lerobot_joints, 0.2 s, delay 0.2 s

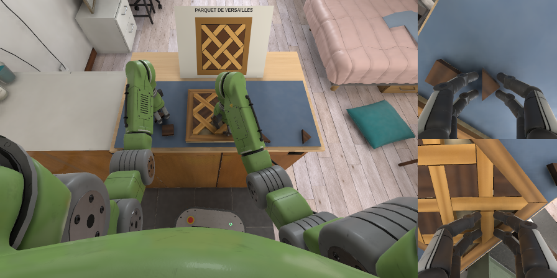R joints -23 2 39 68 127 139 -81, 490 -21 51, 0 0 -100, -63 -78 0, 19, tips 18 -17 146, 18 18 147, -18 18 146, -18 -18 146. L joints 9 0 46 57 134 128 -8, 530 270 33, 0 0 -100, 68 74 0, 32, tips 18 24 147, 18 -24 147, -18 -24 147, -18 24 147. Torso joints 746. Base. Head 5 64. Camera 95 7 751, 43 4 -90, 9 -100 0
{"right_j1.pos": -23.4, "right_j2.pos": 1.9, "right_j3.pos": 39.1, "right_j4.pos": 67.7, "right_j5.pos": 126.8, "right_j6.pos": 139.0, "right_j7.pos": -81.1, "right_grip.pos": 15, "right_thumb_x.pos": 18.5, "right_thumb_y.pos": -17.3, "right_thumb_z.pos": 146.2, "right_index_x.pos": 18.4, "right_index_y.pos": 18.0, "right_index_z.pos": 146.5, "right_middle_x.pos": -18.4, "right_middle_y.pos": 18.0, "right_middle_z.pos": 146.2, "right_ring_x.pos": -18.4, "right_ring_y.pos": -17.5, "right_ring_z.pos": 146.3, "left_j1.pos": 9.0, "left_j2.pos": 0.4, "left_j3.pos": 45.8, "left_j4.pos": 56.5, "left_j5.pos": 134.0, "left_j6.pos": 128.3, "left_j7.pos": -7.5, "left_grip.pos": 25, "left_thumb_x.pos": 18.4, "left_thumb_y.pos": 23.8, "left_thumb_z.pos": 146.6, "left_index_x.pos": 18.4, "left_index_y.pos": -24.1, "left_index_z.pos": 147.0, "left_middle_x.pos": -18.4, "left_middle_y.pos": -24.0, "left_middle_z.pos": 146.7, "left_ring_x.pos": -18.4, "left_ring_y.pos": 23.6, "left_ring_z.pos": 146.7, "t1.pos": 745.8, "forward.pos": 0.0, "left.pos": 0.0, "turn_left.pos": 0.0, "pan.pos": 5.4, "tilt.pos": 64.3}

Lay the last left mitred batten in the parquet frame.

{"right_j1.pos": -23.4, "right_j2.pos": 1.8, "right_j3.pos": 39.2, "right_j4.pos": 67.7, "right_j5.pos": 126.7, "right_j6.pos": 139.1, "right_j7.pos": -81.2, "right_grip.pos": 4, "right_thumb_x.pos": 18.5, "right_thumb_y.pos": -14.3, "right_thumb_z.pos": 145.2, "right_index_x.pos": 18.4, "right_index_y.pos": 14.0, "right_index_z.pos": 145.5, "right_middle_x.pos": -18.4, "right_middle_y.pos": 14.0, "right_middle_z.pos": 145.2, "right_ring_x.pos": -18.4, "right_ring_y.pos": -13.5, "right_ring_z.pos": 145.2, "left_j1.pos": 9.0, "left_j2.pos": 0.4, "left_j3.pos": 45.8, "left_j4.pos": 56.5, "left_j5.pos": 134.0, "left_j6.pos": 128.3, "left_j7.pos": -7.5, "left_grip.pos": 18, "left_thumb_x.pos": 18.4, "left_thumb_y.pos": 18.8, "left_thumb_z.pos": 146.6, "left_index_x.pos": 18.4, "left_index_y.pos": -18.1, "left_index_z.pos": 147.0, "left_middle_x.pos": -18.4, "left_middle_y.pos": -19.0, "left_middle_z.pos": 146.7, "left_ring_x.pos": -18.4, "left_ring_y.pos": 18.6, "left_ring_z.pos": 146.7, "t1.pos": 745.8, "forward.pos": 0.1, "left.pos": 0.0, "turn_left.pos": 0.0, "pan.pos": 5.4, "tilt.pos": 64.3}
